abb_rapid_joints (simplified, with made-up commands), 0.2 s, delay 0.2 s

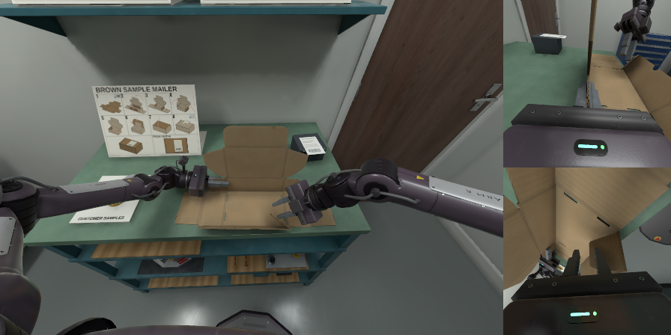R joints 83 57 -97 118 -42 3 19, 444 -47 71, 14 63 -76, -73 -46 -51, 28. L joints 74 54 -116 78 20 55 -107, 549 146 53, 14 -98 -17, -99 -14 1, 3. Torso joints 743. Base. Head 6 46. Camera 137 9 575, 69 7 -72, 10 -100 0
T_ROB_R: MoveAbsJ [83.1,56.7,-96.9,118.4,-42.2,3.2,19.3], v10, fine, tool0;
T_ROB_R: g_MoveTo 27.8;
T_ROB_L: MoveAbsJ [73.7,54.4,-115.7,78.0,19.8,54.8,-107.3], v10, fine, tool0;
T_ROB_L: g_MoveTo 2.6;
Set_torso [742.6];
Set_base [0.0,0.0,0.0];
Set_head [5.7,45.9];

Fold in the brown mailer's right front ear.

T_ROB_R: MoveAbsJ [88.5,58.9,-93.8,101.7,-51.2,25.4,20.1], v400, fine, tool0;
T_ROB_R: g_MoveTo 0.0;
T_ROB_L: MoveAbsJ [72.8,54.1,-115.3,77.4,20.4,54.6,-107.5], v20, fine, tool0;
T_ROB_L: g_MoveTo 0.0;
Set_torso [745.7];
Set_base [0.0,0.2,0.0];
